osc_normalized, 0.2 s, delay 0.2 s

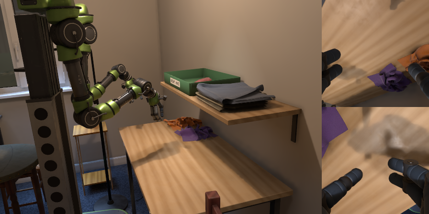R 478 51 197, 24 4 -97, -49 -86 -16, 34, tips 0 -26 145, 12 25 146, -12 26 147. L 356 397 234, 24 -26 -94, 69 73 -2, 90, tips 0 54 145, 12 -54 146, -12 -53 147. Base. Camera 322 -1433 670, 11 96 -27, 99 -13 -6

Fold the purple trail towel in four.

[0.000, 0.000, -0.119, 0.000, 0.000, 0.000, 0.46, 0.000, 0.000, 0.000, 0.000, 0.000, 0.000, 0.000, 0.000, 0.000, 0.002, -0.005, -0.119, 0.000, 0.000, 0.000, -0.43, 0.000, 0.000, 0.000, 0.000, 0.000, 0.000, 0.000, 0.000, 0.000, 0.000, 0.000, 0.000]
